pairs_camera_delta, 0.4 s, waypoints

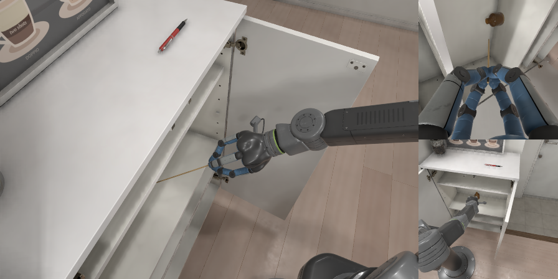R 15 60 742, -81 32 50, 33 94 -7, 0, tips 0 -7 146, 7 0 146, 0 7 146, -7 0 147. Camera 1521, 1 -60 -80

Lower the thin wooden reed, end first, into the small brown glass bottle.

position x=-107 y=+46 z=+49 rotation rx=+2.4 ry=+9.0 rz=+8.7 thumb thumb_x=+0 thumb_y=+10 thumb_z=-6 index index_x=-15 index_y=+0 index_z=-9 middle middle_x=+0 middle_y=-15 middle_z=-8 ring ring_x=+16 ring_y=+0 ring_z=-10
